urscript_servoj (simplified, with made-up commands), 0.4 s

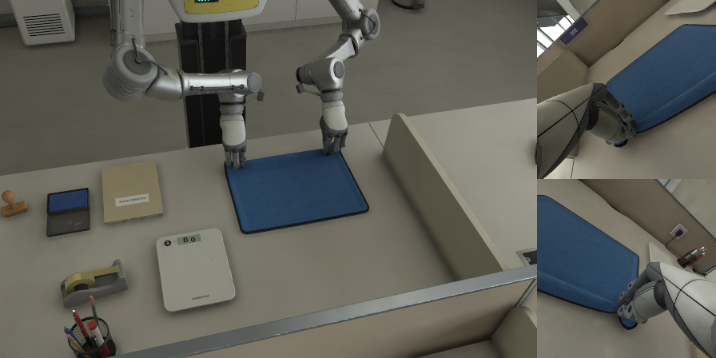R joints 71 23 -101 113 -150 91 -53, 428 -18 34, 0 0 -100, 99 -17 0, 0, tips 17 39 135, 25 54 136, 7 55 135, -11 51 132. L joints -7 42 -40 129 -3 -71 55, 426 259 32, 0 0 -100, -100 -1 0, 0, tips 17 -40 135, 26 -55 136, 7 -57 135, -11 -52 132. Torso joints 772. Camera 1497 -243 1101, -66 20 -72, 25 97 4
right: servoj([1.2336, 0.3936, -1.7679, 1.9711, -2.6182, 1.5890, -0.9319])
right: rq_move(255)
right: set_thumb([0.017, 0.039, 0.135])
right: set_index([0.025, 0.054, 0.136])
right: set_middle([0.007, 0.055, 0.135])
right: set_ring([-0.011, 0.051, 0.132])
left: servoj([-0.1153, 0.7398, -0.6932, 2.2514, -0.0561, -1.2339, 0.9646])
left: rq_move(255)
left: set_thumb([0.017, -0.040, 0.135])
left: set_index([0.026, -0.055, 0.136])
left: set_middle([0.007, -0.057, 0.135])
left: set_ring([-0.011, -0.052, 0.132])
set_torso([0.772])

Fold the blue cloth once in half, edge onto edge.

right: servoj([1.3392, 0.4697, -1.7119, 1.9861, -2.5179, 1.5222, -1.0284])
right: rq_move(254)
right: set_thumb([0.019, 0.058, 0.129])
right: set_index([0.022, 0.043, 0.131])
right: set_middle([0.007, 0.052, 0.134])
right: set_ring([-0.011, 0.052, 0.132])
left: servoj([0.0120, 0.7567, -0.6459, 2.3038, 0.0814, -1.3661, 0.9413])
left: set_thumb([0.019, -0.058, 0.129])
left: set_index([0.023, -0.045, 0.132])
left: set_middle([0.006, -0.052, 0.133])
